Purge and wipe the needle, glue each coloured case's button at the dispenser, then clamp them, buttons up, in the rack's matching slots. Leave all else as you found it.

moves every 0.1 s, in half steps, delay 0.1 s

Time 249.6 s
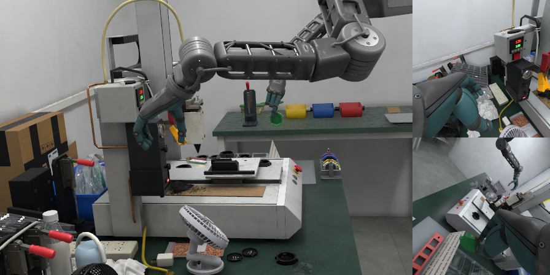C514 R557592717473596500477493403001t515536624i516559625m507545566r490541559e641492760 L473564522505595532599500486060t515491625i521416625m505416625r487415622e581523521

R582548503496496492500
R590554503496496492500
R596558505498498490500
R600558505498496490500
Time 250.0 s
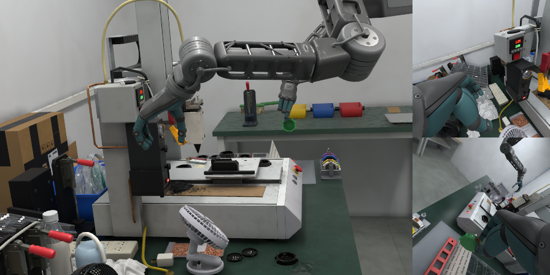C514 R574602717478598497479492403001t515536624i516559625m507545566r490541559e650496759 L473564522505595532599500486060t515491625i521416625m505416625r487415622e581523521

R598558505496496490500
R596558503496496492500
R588560503498498492500
R578564503498498492500
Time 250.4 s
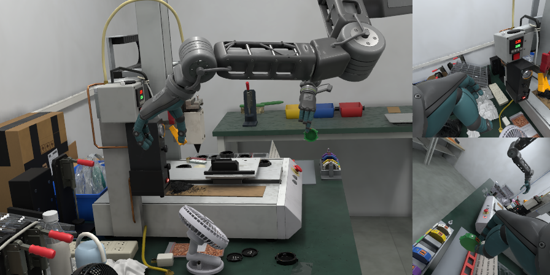C514 R595614718484599494481491402001t515536624i516559625m507545566r490541559e659500757 L473564522505595532599500486060t515491625i521416625m505416625r487415622e581523521

R560570499498498494500
R542574496498498496500
R526560496
R514540498500500498500
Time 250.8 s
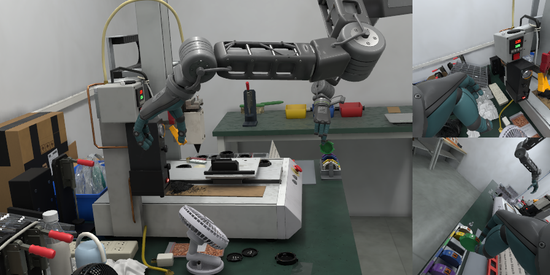C514 R606629717488599492482490402001t515536624i516559625m507545566r490541559e659508753 L473564522505595532599500486060t515491625i521416625m505416625r487415622e581523521

R506520500
hold
hold
hold
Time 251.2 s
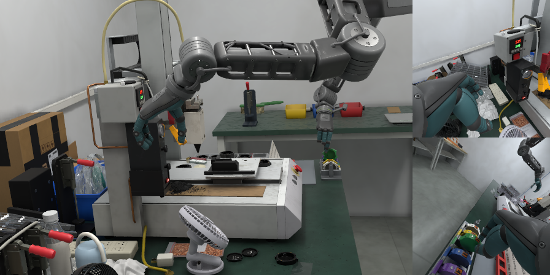C514 R607632717489599492482491402001t515536624i516559625m507545566r490541559e658510752 L473564522505595532599500486060t515491625i521416625m505416625r487415622e581523521

hold
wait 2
R502502500502498500500
R502506498504494502500
R500510496506494502500
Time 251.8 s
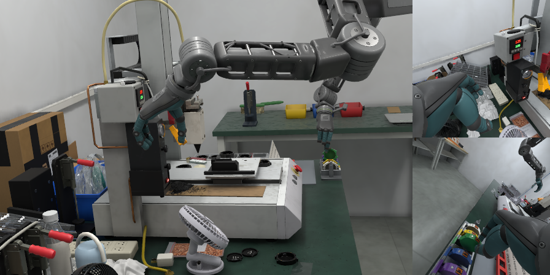C514 R608633717489599494483492402001t515536624i516559625m507545566r490541559e658510752 L473564522505595532599500486060t515491625i521416625m505416625r487415622e581523521

R498510496
R498510494
R500510494
R500512494
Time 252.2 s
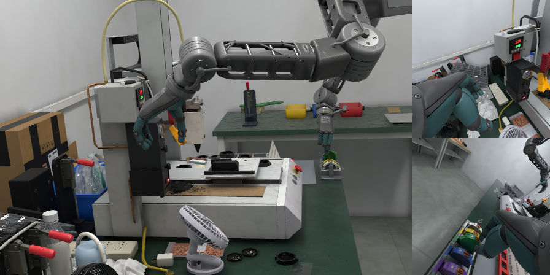C514 R608635716488599495485494401001t515536624i516559625m507545566r490541559e657511752 L473564522505595532599500486060t515491625i521416625m505416625r487415622e581523521

R500512498
R500512502
R498510504
R496508504500500502500
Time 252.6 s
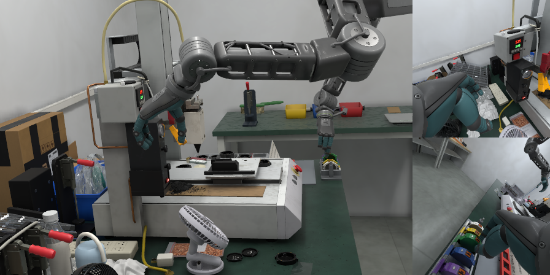C514 R607637716488599495485494401001t515536624i516559625m507545566r490541559e656513751 L473564522505595532599500486060t515491625i521416625m505416625r487415622e581523521

R496508500500500506500
R500508498500500510500
R504508498502500512500
R508510500502500514500
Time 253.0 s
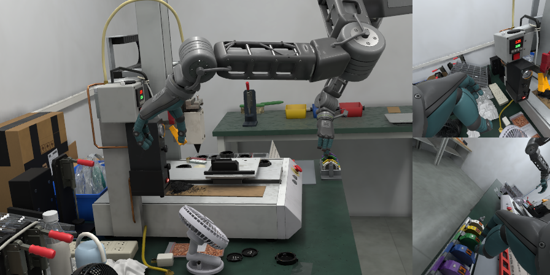C514 R607639716483598496485493401001t515536624i516559625m507545566r490541559e658515749 L473564522505595532599500486060t515491625i521416625m505416625r487415622e581523521

R510510500502500516500
R510508500502500512500
hold
hold
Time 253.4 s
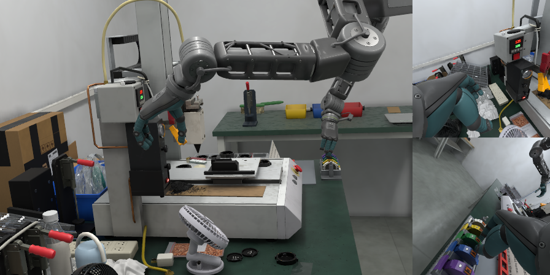C514 R608640716475597497486493401001t515536624i516559625m507545566r490541559e662516748 L473564522505595532599500486060t515491625i521416625m505416625r487415622e581523521

hold
hold
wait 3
R500500498
hold
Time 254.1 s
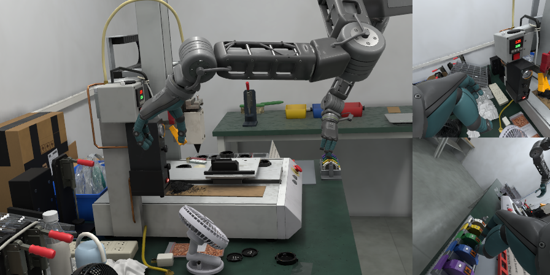C514 R608640716475597497486493401001t515536624i516559625m507545566r490541559e662516748 L473564522505595532599500486060t515491625i521416625m505416625r487415622e581523521

hold
hold
Rt500504499i501496499
Rt500501500i500499500
Rt500499500i500501500
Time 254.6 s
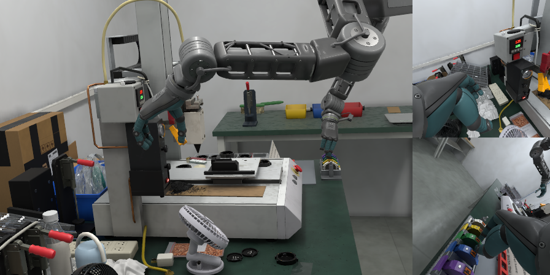C514 R608640716475597497486493401002t515536625i516560625m507545566r490541559e662516748 L473564522505595532599500486060t515491625i521416625m505416625r487415622e581523521

Rt500497500i499503500
hold
hold
Rt500498500i500499500
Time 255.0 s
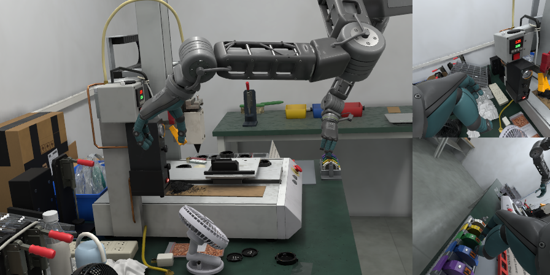C514 R608640716475597497486493401005t515533625i515562625m507545566r490541559e662516748 L473564522505595532599500486060t515491625i521416625m505416625r487415622e581523521

Rt500497500i500499500
R500498502
R500492502
R500484502
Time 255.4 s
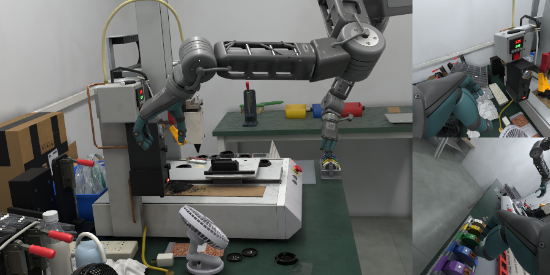C514 R608640716475597497486493401006t515532624i515562625m507545566r490541559e662516748 L473564522505595532599500486060t515491625i521416625m505416625r487415622e581523521

R500476502t501498500
R500472502m500500502r500499502
R500476502t500501500r500499504
R500484500i500501500r500499505
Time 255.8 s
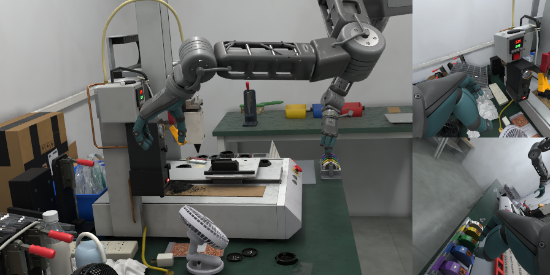C514 R608635716475597497486493401008t516530624i515562625m507544567r490541560e664512750 L473564522505595532599500486060t515491625i521416625m505416625r487415622e581523521

Rm500500502r500500505
hold
Rm500500502
Rm500500502
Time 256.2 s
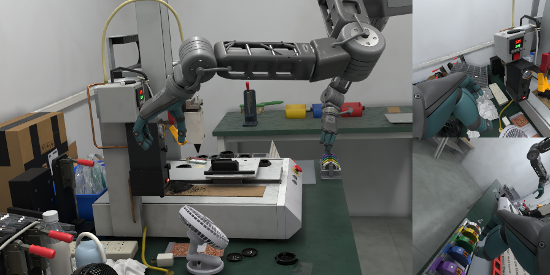C514 R608634716475597497486493401007t515531624i515563626m507544570r490540566e664511751 L473564522505595532599500486060t515491625i521416625m505416625r487415622e581523521

hold
Rm499500502
R500498500500502500500t500493500i500507500m499500502
R496490500500512498500t500482500i500517500m500500502
R490482502498522498500m500500502
R484478502496530496500t500489500
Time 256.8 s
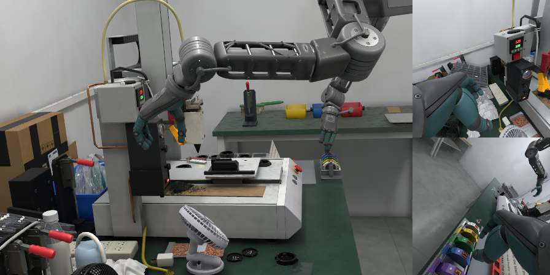C514 R607632716476597499478493403028t515518625i515577626m506544573r490540566e666510751 L473564522505595532599500486060t515491625i521416625m505416625r487415622e581523521

R480482502494534496500m500499501
R474488502494538496500
R472496502496538496500
R472500500496538496500
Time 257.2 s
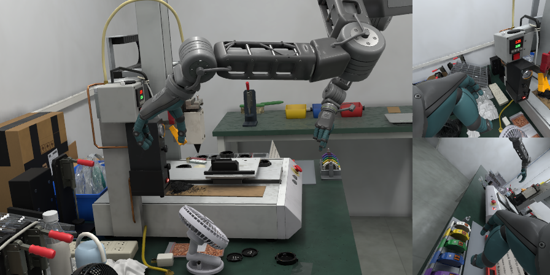C514 R603630717479598501454491412033t515514625i515580626m506543574r490540566e668509751 L473564522505595532599500486060t515491625i521416625m505416625r487415622e581523521

R470502498496538496500
R470502500494538496500
R470502502494538496500
R470504502496538496500
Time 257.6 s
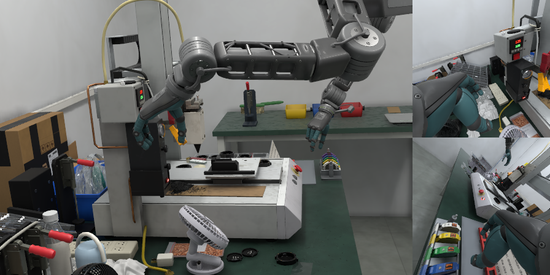C514 R597630717482598502432489428033t515514625i515580626m506543574r490540566e669512749 L473564522505595532599500486060t515491625i521416625m505416625r487415622e581523521

R470504500496538494500
R470504500496538494500
R470504502496538496500
R472504500496538496500
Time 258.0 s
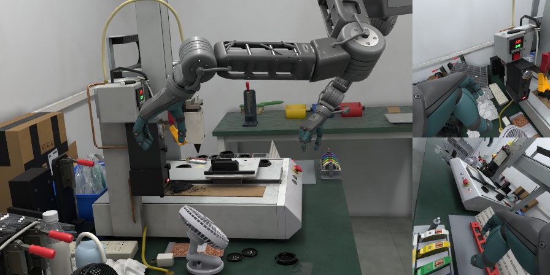C514 R591631718487599504414491449033t515514625i515580626m506543574r490540566e670515747 L473564522505595532599500486060t515491625i521416625m505416625r487415622e581523521

R470504500496538496500
R468502502496538496500
R470504502496538496500
R470506502496538496500
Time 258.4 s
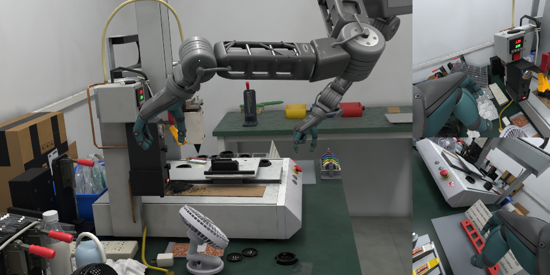C514 R585632718491600503404492475033t515514625i515580626m506543574r490540566e671520743 L473564522505595532599500486060t515491625i521416625m505416625r487415622e581523521

R468510502496538496500
R466516502496536496500
R466522502496534496500
R462532504496532496500
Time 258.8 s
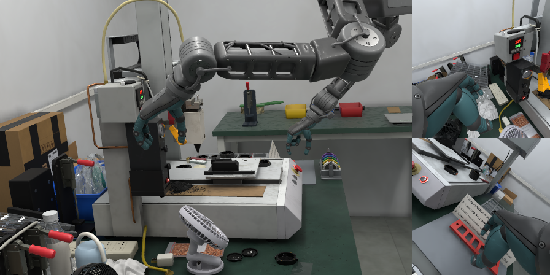C514 R579635718495600502400495500033t515514625i515580626m506543574r490540566e669527737 L473564522505595532599500486060t515491625i521416625m505416625r487415622e581523521

R460540506498528498500
R468536506498520498500
R480526502500514498500
R490512504
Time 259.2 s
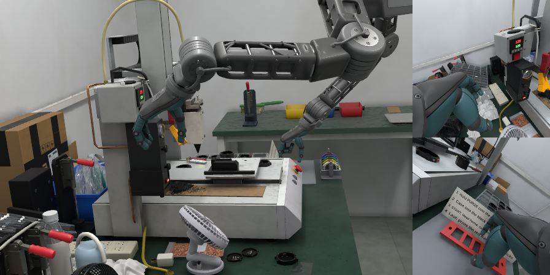C514 R572642720497600501401497516033t515514625i515580626m506543574r490540566e663534730 L473564522505595532599500486060t515491625i521416625m505416625r487415622e581523521

R496504500500502500500
hold
hold
R500500500
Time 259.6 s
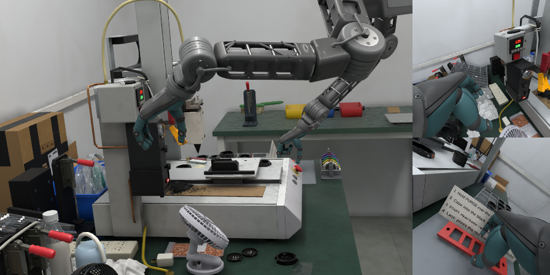C514 R572643720497600501402497517033t515514625i515580626m506543574r490540566e663535729 L473564522505595532599500486060t515491625i521416625m505416625r487415622e581523521

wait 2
R500502500
R502510502
R502520504
R502526504
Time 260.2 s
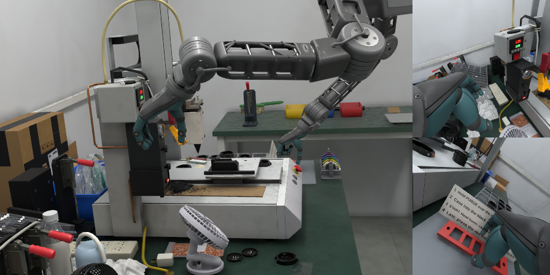C514 R572645720497600501402497517033t515514625i515580626m506543574r490540566e662535728 L473564522505595532599500486060t515491625i521416625m505416625r487415622e581523521

R502528502500498502500
R502524500
R500516500
hold
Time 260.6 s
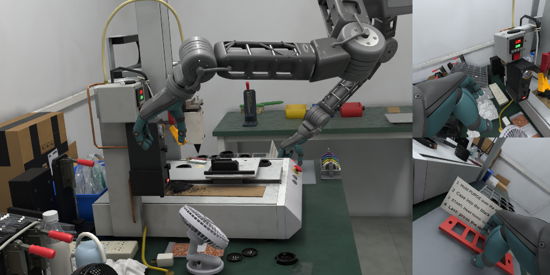C514 R572649720496600500401496516033t515514625i515580626m506543574r490540566e661538725 L473564522505595532599500486060t515491625i521416625m505416625r487415622e581523521

R500502502
hold
hold
Rt500506500i500495500
hold
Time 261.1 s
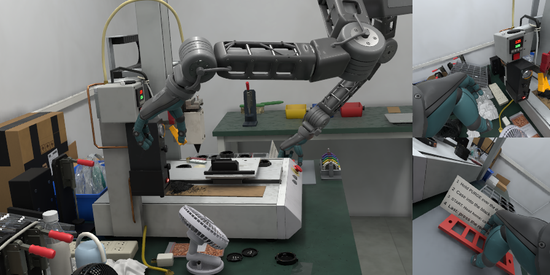C514 R572650720496600501401496516033t515514625i515580626m506543574r490540566e661538725 L473564522505595532599500486060t515491625i521416625m505416625r487415622e581523521

Rt500506500i500495500
Rt500505500i500495500
Rt500501500i500498500
Rt500505499i500494499m500500499r500500499
Rt501510498i501490498m500500497r500500497
Rt501512498i501488498
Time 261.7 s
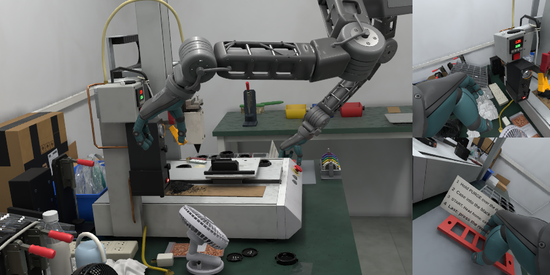C514 R572650720496600501401496516025t515519625i515575626m506543573r490540565e661538725 L473564522505595532599500486060t515491625i521416625m505416625r487415622e581523521

Rt500513498i501488498m500500497r500500497
R498490500m500500497r500500497
R502478498m500500497
R514458498t501512498m500500497r500500497
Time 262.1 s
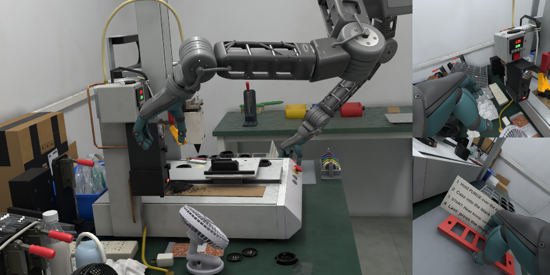C514 R572648720496600501401496516024t515520625i515574625m506543569r490541561e662537726 L473564522505595532599500486060t515491625i521416625m505416625r487415622e581523521

R530442496
R546430494500500498500m500500497r500501497
R560430491
R576448491m500500497e570452525
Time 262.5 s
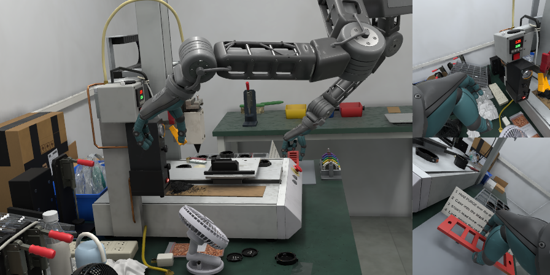C514 R579636719497600501401497516024t515520625i515574625m506543566r490541558e673529733 L473564522505595532599500486060t515491625i521416625m505416625r487415622e581523521

R590470491m500501498r500501499e572458509
R600488489e574462497
R602496489e572466487
R592506491e562474481
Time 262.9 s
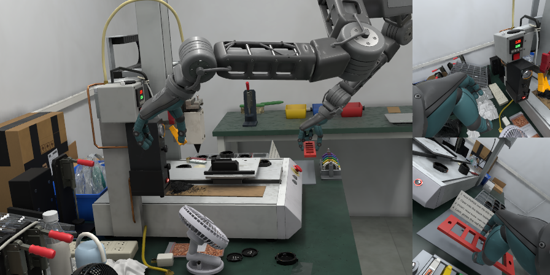C514 R597630717497600501401497516024t515520625i515574625m506544563r490542557e688521733 L473564522505595532599500486060t515491625i521416625m505416625r487415622e581523521

R574512493500502500500e548482479
R546514496e528494482
R524514498
hold
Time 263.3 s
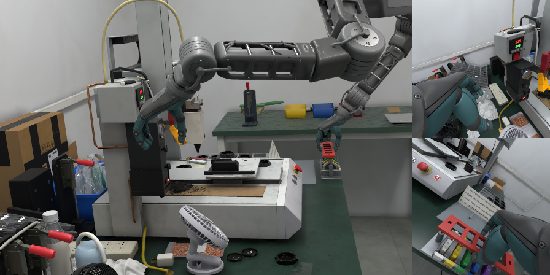C514 R611632716497600501402497517024t515520625i515574625m506544563r490542556e695519729 L473564522505595532599500486060t515491625i521416625m505416625r487415622e581523521

hold
R500500500
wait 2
R500502498
R500504494500500502500
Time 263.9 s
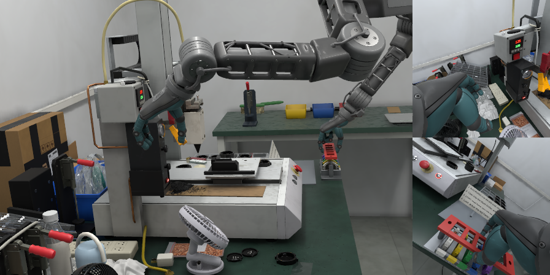C514 R611633715497600501402497517024t515520625i515574625m506544563r490542556e695519729 L473564522505595532599500486060t515491625i521416625m505416625r487415622e581523521

R502506492500500504500
R502508494
R500508500
R498508502
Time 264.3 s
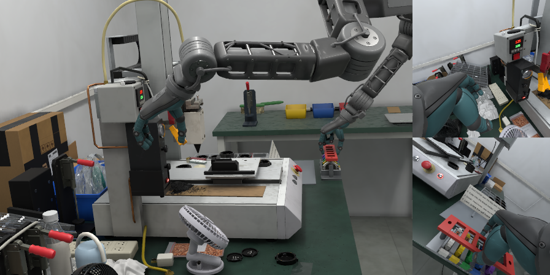C514 R611635714495600501402495517024t515520625i515574625m506544563r490542556e696521726 L473564522505595532599500486060t515491625i521416625m505416625r487415622e581523521

R500508500
R500508500
R500510500
R500510500
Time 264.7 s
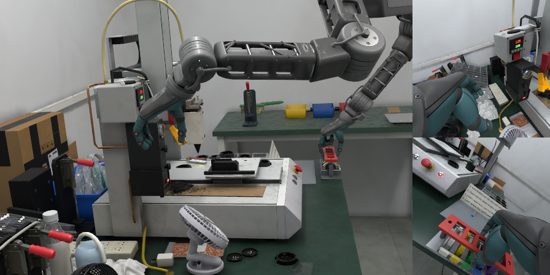C514 R611637714495600501402495517024t515520625i515574625m506544563r490542556e696522725 L473564522505595532599500486060t515491625i521416625m505416625r487415622e581523521

R500510500
R500508500
R500506500
hold
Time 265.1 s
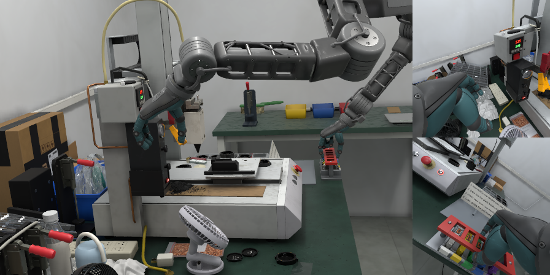C514 R611638714495600501402495517024t515520625i515574625m506544563r490542556e695523724 L473564522505595532599500486060t515491625i521416625m505416625r487415622e581523521

hold
Rt501511498m500501499r500501499
Rt500505499i500495499
Rt500499500i500501500m500499500r500499500
Rt500497500i500503500m500499501r500499501
Rt500496500i500504500
hold
Rt500497500m500500502r500500502
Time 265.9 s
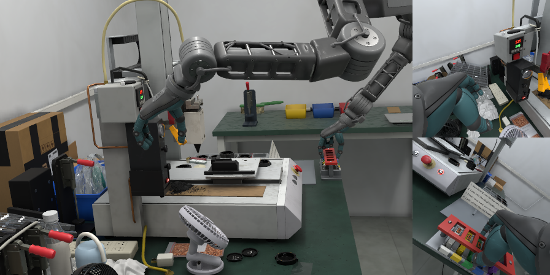C514 R611638714495600501402495517029t515517624i515578625m506544564r490542557e695523724 L473564522505595532599500486060t515491625i521416625m505416625r487415622e581523521

Rt500499500m500499506r500499505
Rm500499507r500499505
R500492500m500500506r500499506
R500482500m500500505r500499505
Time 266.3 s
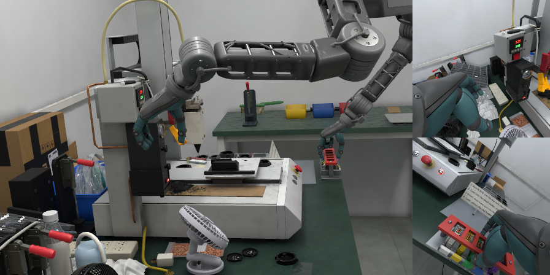C514 R611638714495600501402495517031t515515624i515579625m506543570r490541561e695523724 L473564522505595532599500486060t515491625i521416625m505416625r487415622e581523521

R502478502
R502480500500500498500m500500502
R502488500
hold
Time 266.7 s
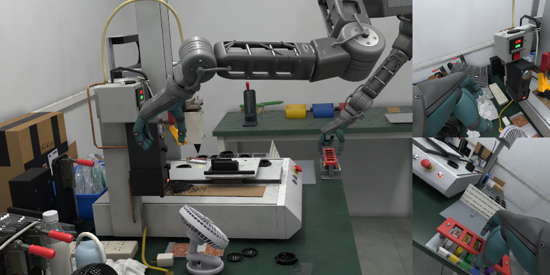C514 R612634714496600501402496517031t515515624i515579625m506543574r490540566e696520727 L473564522505595532599500486060t515491625i521416625m505416625r487415622e581523521

hold
Rt500503500i500497500
Rt500512500i500488500
Rt500512500i500488500
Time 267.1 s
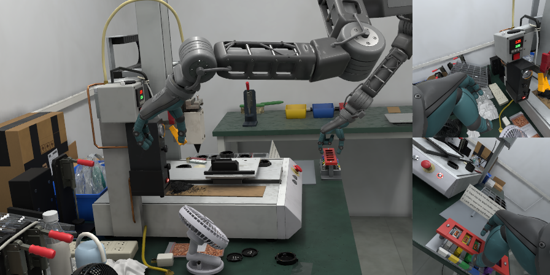C514 R611634715496600501402496517026t515519625i515575625m506543574r490540566e696520727 L473564522505595532599500486060t515491625i521416625m505416625r487415622e581523521

Rt501503500i501497500
Rt501500500i500498500
Rt500501500i500497500
Rt500507499i501491499m500500499r500500499
Rt500501500i500499500m500500501r500500501
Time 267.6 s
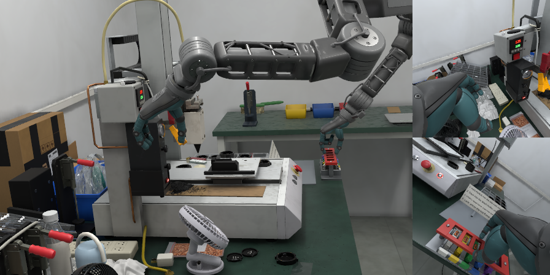C514 R611634714496600501402496517016t515525625i515567626m506543574r490540566e696520727 L473564522505595532599500486060t515491625i521416625m505416625r487415622e581523521

Rt500505499i500495499m500501500r499500500
R500502500t499500500i499502500m500500501r500500501
R500508498500498502500
R500512498
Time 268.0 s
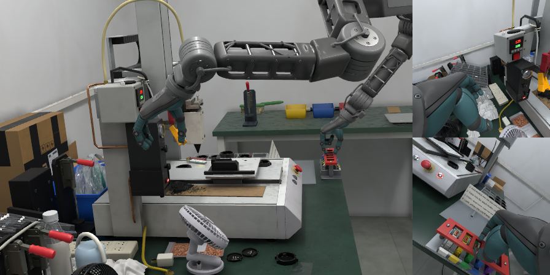C514 R611635714495600501401495517011t515528624i515565625m506543574r490540566e696521727 L473564522505595532599500486060t515491625i521416625m505416625r487415622e581523521

R500512498t500499500
R498516500t501499501
R498520502
R498520502t502499501
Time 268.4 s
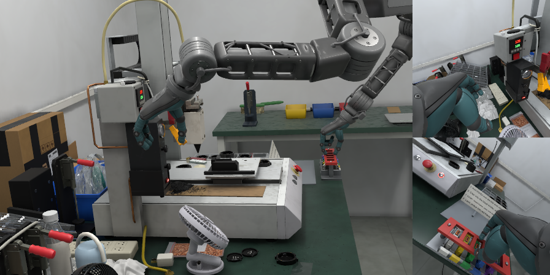C514 R611635714496600501401496516011t514529624i515565625m506543574r490540566e696521726 L473564522505595532599500486060t515491625i521416625m505416625r487415622e581523521

R498522502
hold
Ri500499500
R498514500t502504500i501495499m500500498r500500498
R498506500t502508499i502491498m500500497r500500497
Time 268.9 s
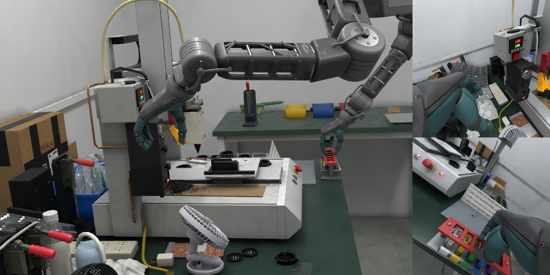C514 R612635714496600501401496516010t514529623i515565625m506543574r490540566e695521727 L473564522505595532599500486060t515491625i521416625m505416625r487415622e581523521

R498498500t502509498i502490497m500500497
R496490500t500497501i499505501m500500502r500500501
R494488500t500495501m500500502
Rm500500502r500500502
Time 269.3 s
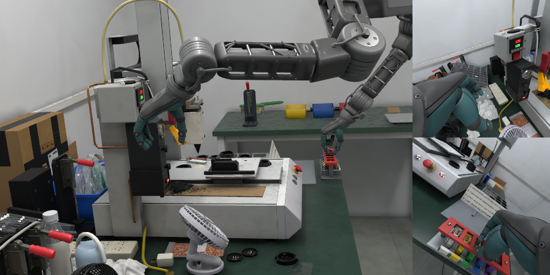C514 R611634714495600501401495516005t515532623i516561624m507543573r490540564e696520727 L473564522505595532599500486060t515491625i521416625m505416625r487415622e581523521

Rt500497501
hold
R500500500t500490500i500511500 L500500500
Rt500488500i500513500
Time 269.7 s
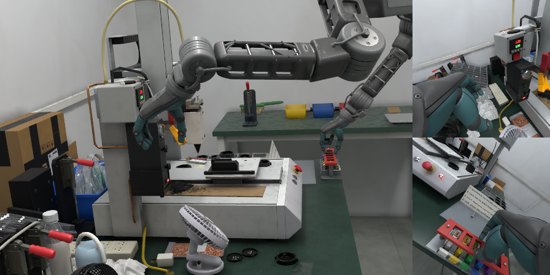C514 R611634714495600501401495516015t515526625i515568625m507543574r490540566e696520727 L473564522505595532599500486060t515491625i521416625m505416625r487415622e581523521

Rt500489500
hold
hold
hold
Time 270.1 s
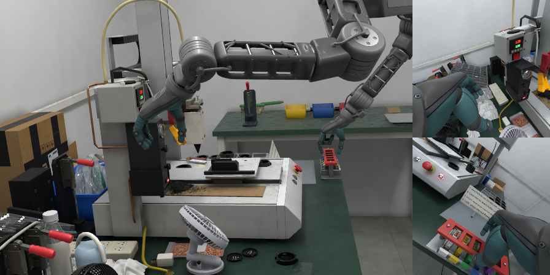C514 R612634714495600501401495516031t515515625i515579625m507543574r490540566e697520727 L473563522505595532599500486060t515491625i521416625m505416625r487415622e581523521

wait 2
R500502500
R500508500
R500514500500500498500
R498520500
R498520502500502498500
